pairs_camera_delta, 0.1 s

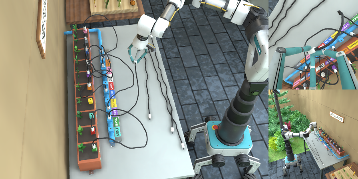R 4 -152 1724, -18 56 81, -90 24 -36, 11, tips 0 -13 198, -6 7 193, -12 5 198. Base. Camera 2294, 0 -62 -78

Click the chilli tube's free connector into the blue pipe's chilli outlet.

position x=-65 y=-28 z=-29 rotation rx=-9.0 ry=+1.0 rz=+7.6 grip=+30 thumb thumb_x=+0 thumb_y=+33 thumb_z=-15 index index_x=-20 index_y=-23 index_z=-16 middle middle_x=+39 middle_y=-22 middle_z=-23 | base forward=+0 left=+0 turn_left=+0.0
